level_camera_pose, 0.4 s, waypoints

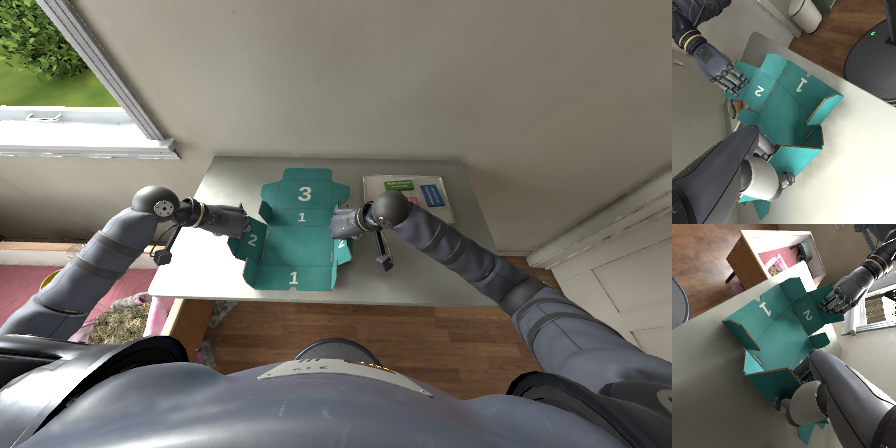R 37 546 324, 17 91 38, -98 17 2, 0, tips 15 37 124, 22 48 125, 5 50 124, -12 49 123, -28 87 110. L -279 547 332, -15 91 38, -98 -18 3, 0, tips 15 -38 124, 22 -49 125, 4 -51 124, -13 -50 122, -29 -49 109. Base. Head 5 56. Camera 1483, 0 83 55, 100 0 0
R509637331517591538402517502000t500500500i500500500m500500500r500500500l500500500 L430637333485591538402482503000t500500500i500500500m500500500r500500500l500500500 B500500500 E500500

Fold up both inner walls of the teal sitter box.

R515641331506593537400506503000t500498500i500502501m500502500r500502500l500501500 L425641333495593537400494502000t500502500i500498500m500498500r500498500l500499500
